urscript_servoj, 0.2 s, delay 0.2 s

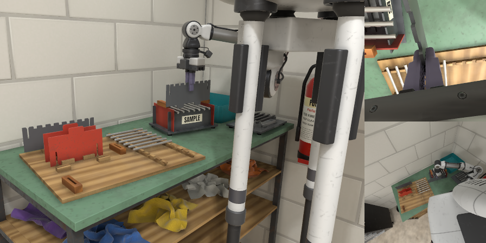R joints 57 102 -69 129 112 -98 -31, 576 60 215, 1 0 -100, -96 -28 -1, 4. Torso joints 688. Base. Camera -523 687 413, 85 -46 -26, -47 -88 2
servoj([1.0019, 1.7830, -1.2069, 2.2589, 1.9618, -1.7040, -0.5339])
rq_move(246)
set_torso([0.688])
set_base([0.000, 0.000, 0.0000])

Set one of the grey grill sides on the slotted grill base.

servoj([1.3527, 1.7292, -1.2291, 2.2972, 1.9165, -1.7169, -0.8749])
rq_move(254)
set_base([0.000, 0.000, 0.0002])
